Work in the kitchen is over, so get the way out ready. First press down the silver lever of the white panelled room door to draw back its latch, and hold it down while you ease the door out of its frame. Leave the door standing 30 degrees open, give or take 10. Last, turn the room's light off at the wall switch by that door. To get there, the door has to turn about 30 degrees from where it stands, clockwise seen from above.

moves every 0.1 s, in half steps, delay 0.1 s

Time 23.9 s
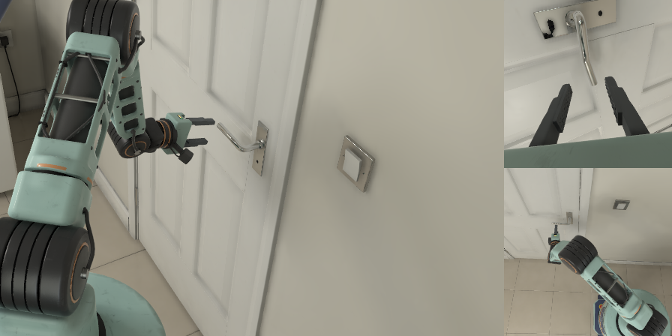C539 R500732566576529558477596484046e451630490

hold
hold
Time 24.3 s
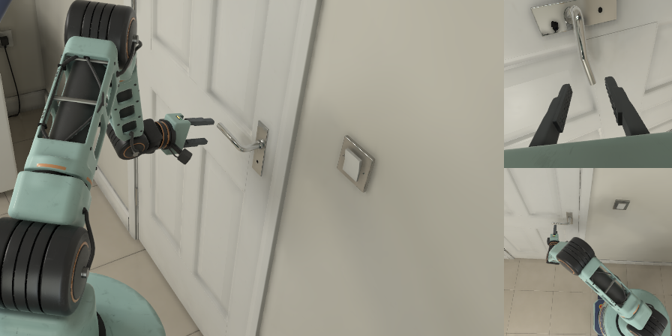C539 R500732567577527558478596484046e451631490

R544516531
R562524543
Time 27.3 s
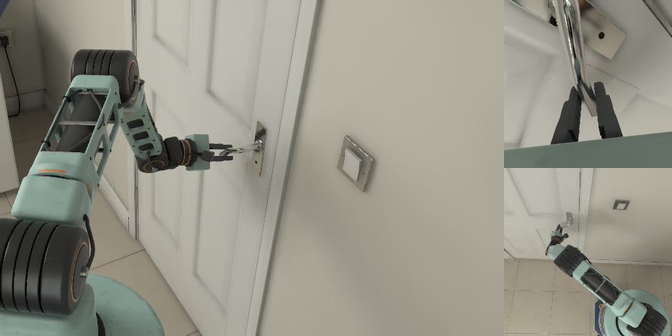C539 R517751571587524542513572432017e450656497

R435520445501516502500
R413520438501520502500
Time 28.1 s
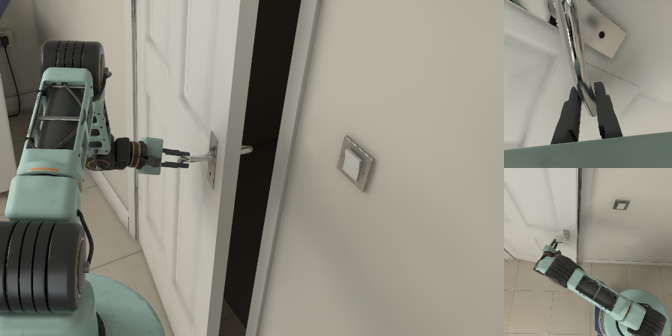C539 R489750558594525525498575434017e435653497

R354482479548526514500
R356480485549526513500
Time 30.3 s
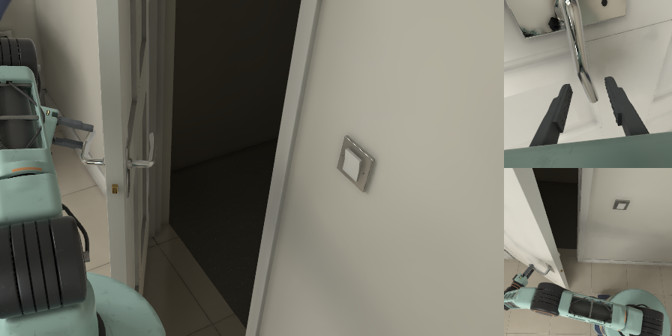C539 R429735553595527512473596498046e407651490

R468450382501496497500
R495450366501496497460
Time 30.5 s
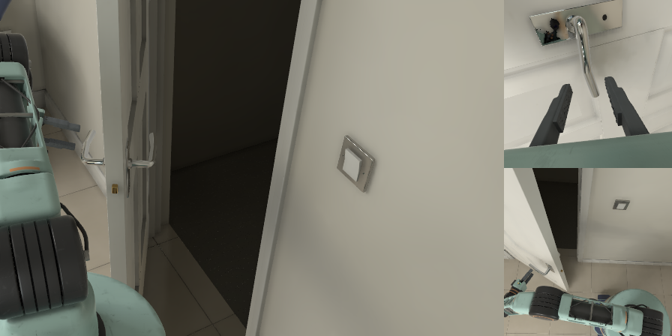C539 R422731545595527513473596497046e403643486

R522452363501498497460
R544454363498498497460
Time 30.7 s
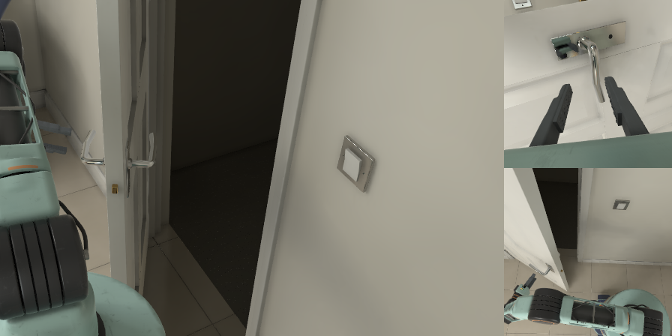C539 R422728537595526515474596497046e403638485

R561456368
R578456371498500497500
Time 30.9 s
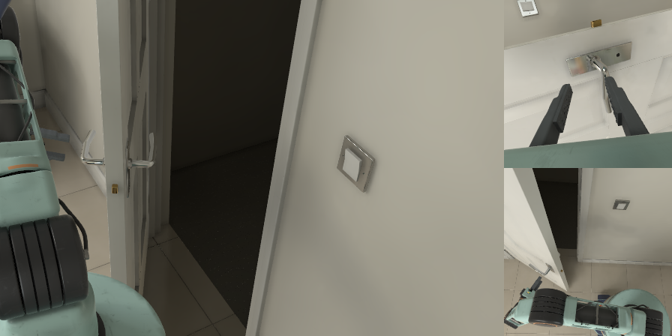C539 R425724525595525516475597496044e405627481

R591458384498500497464
R605460397
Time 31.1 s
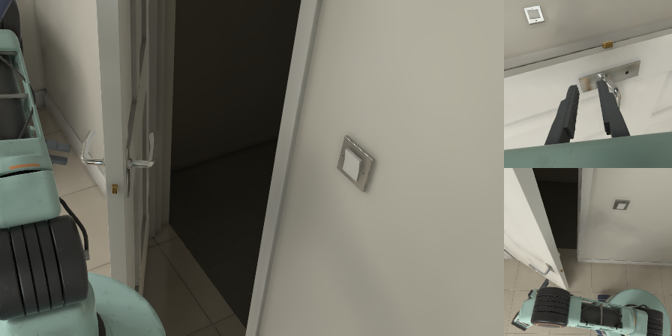C539 R430721517595525516475597496012e406623479

R618462410498500497500
R628462422
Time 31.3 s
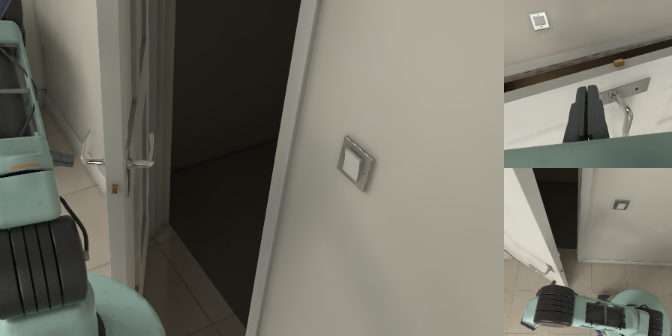C539 R437718509596524516476597495000e409617477

R634464435498498497500
R638464447e569448481
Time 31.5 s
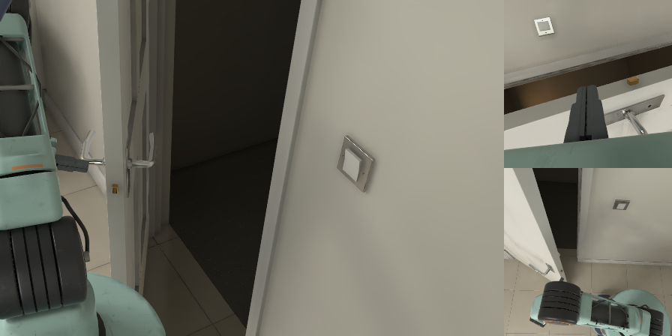C539 R446715503596523517477597495000e413612475

R642464456e573452483
R643466463499500498500e575456484
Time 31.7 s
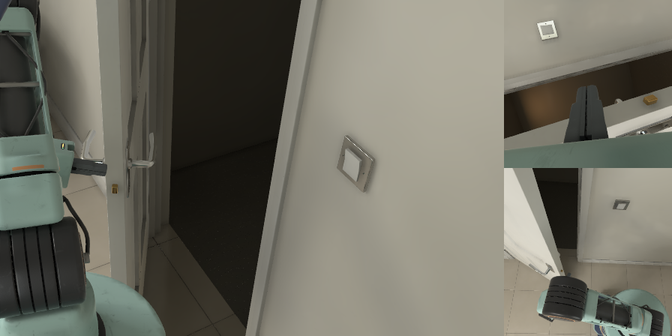C539 R457713499596523517478597494000e418608473

R645466469e574460482
R645466473e576462481
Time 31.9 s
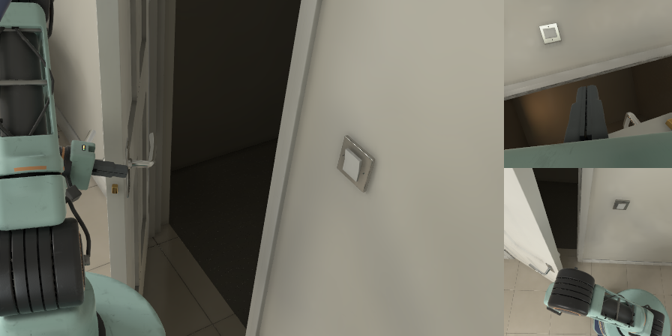C539 R468710496596523517478597494000e423604472

R646466478e577464478
R647466479499498498500e577468478
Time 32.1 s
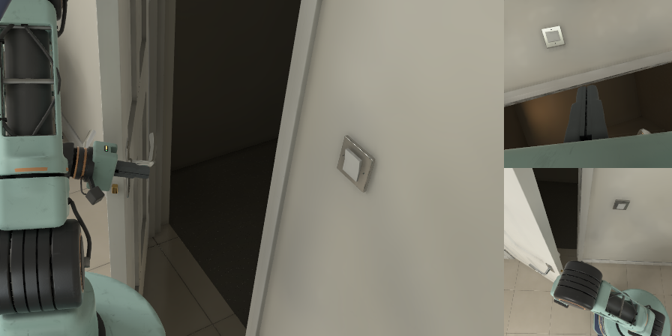C539 R479707494596522517479597494000e429601471

R646466482e577470475
R646466482e576474474
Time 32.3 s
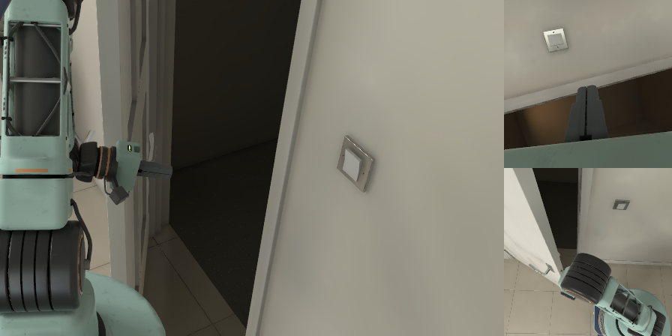C539 R490705493596522517479598494000e435598469

R646466485502498499500e578474472
R648466484e577478471
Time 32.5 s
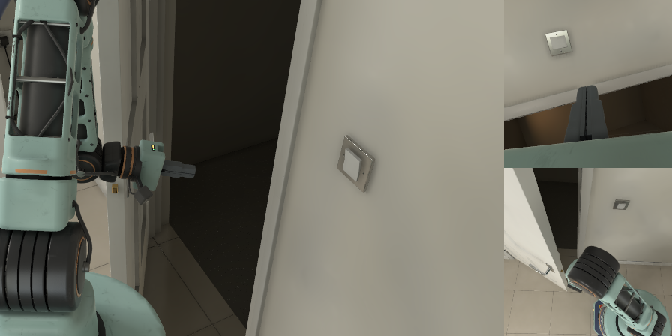C539 R504702491596522518479598493000e444595466

R649466485502498499500e576480469
R646466489e574482470
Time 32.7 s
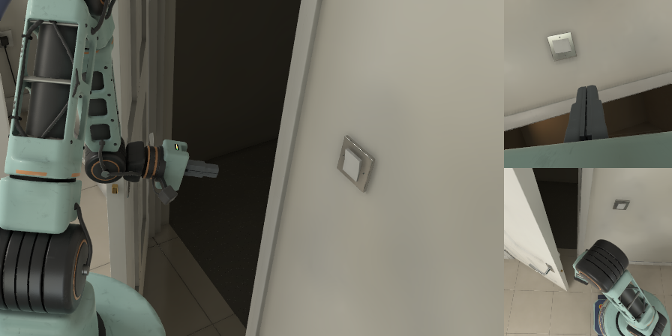C539 R513700490596521518479598494000e447594465

R647466494499498498500e571486470
R649464493e569488471
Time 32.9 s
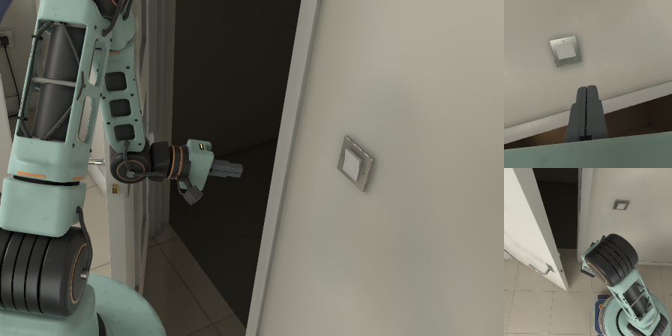C539 R524697490596521519480598494000e453593463

R647466494502496499500e568492472
R644468496502496499500e564496474
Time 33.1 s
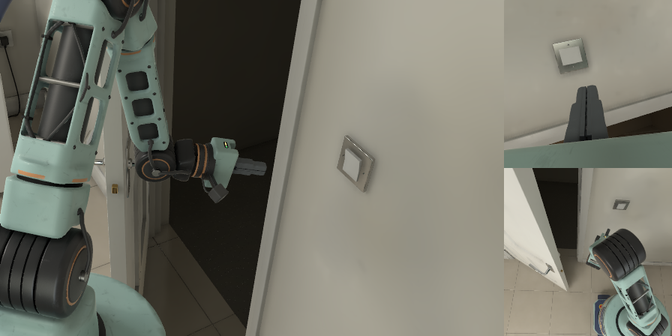C539 R536695489596521519480598493000e458592461

R633470498502496499500e559500477
R620474500502496499500
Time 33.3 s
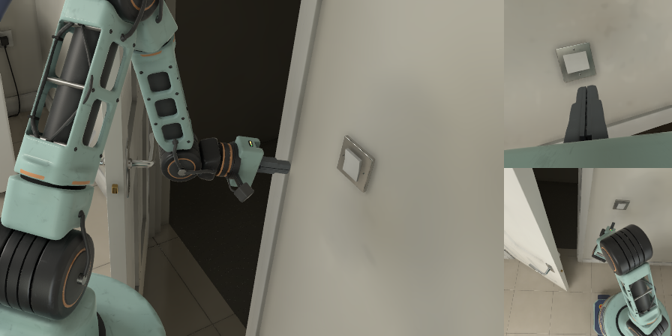C539 R547692489596520520480598494000e464591459

R597478501
R572484500
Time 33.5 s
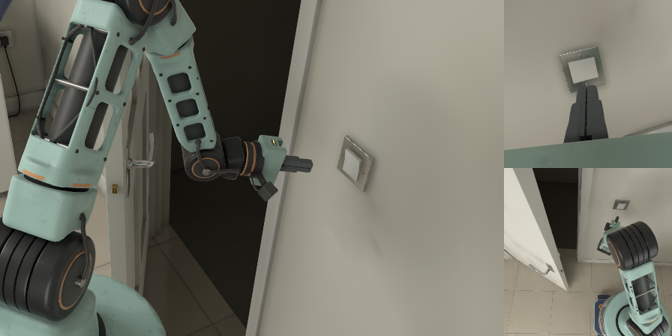C539 R557690489596520521481598494000e468591457

R545490499500498500500
hold
